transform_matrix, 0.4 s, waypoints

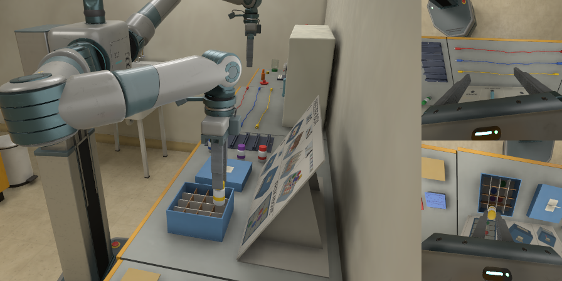R 479 -434 135, 0 0 -100, 18 98 0, 23. L 560 447 243, 0 0 -100, 0 100 0, 128. Base. Camera 520 -1123 539, -8 91 -40, 100 8 -1
right matrix: -0.984 0.177 0.002 0.479 0.177 0.984 -0.001 -0.434 -0.002 -0.001 -1.000 0.135; gripper: 0.023
left matrix: -1.000 -0.001 -0.001 0.560 -0.001 1.000 0.000 0.447 0.001 0.000 -1.000 0.243; gripper: 0.128
base: 0.000 0.000 0.000

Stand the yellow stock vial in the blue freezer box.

right matrix: -0.984 0.177 0.003 0.480 0.177 0.984 -0.005 -0.435 -0.004 -0.005 -1.000 0.122; gripper: 0.017
left matrix: -1.000 -0.001 0.000 0.560 -0.001 1.000 -0.001 0.446 0.000 -0.001 -1.000 0.243
